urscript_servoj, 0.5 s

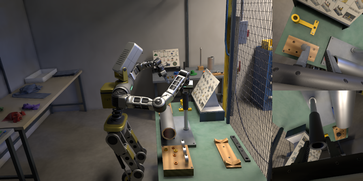R joints 84 17 -53 73 -93 98 151, 526 -18 1121, 5 46 -88, -99 10 0, 43. L joints 112 84 -88 125 -91 90 -124, 393 340 1100, 41 0 -91, 22 -97 10, 42. Torso joints 425. Base. Camera 416 -1629 1775, -15 92 -35, 99 13 -10
servoj([1.4646, 0.2905, -0.9235, 1.2793, -1.6180, 1.7017, 2.6313]) # right
rq_move(154) # right
servoj([1.9480, 1.4630, -1.5375, 2.1896, -1.5835, 1.5653, -2.1712]) # left
rq_move(158) # left
set_torso([0.425])
set_base([0.000, 0.000, 0.0000])

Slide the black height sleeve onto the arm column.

servoj([1.4169, 0.3086, -0.9375, 1.3133, -1.6350, 1.6669, 2.6262]) # right
rq_move(186) # right
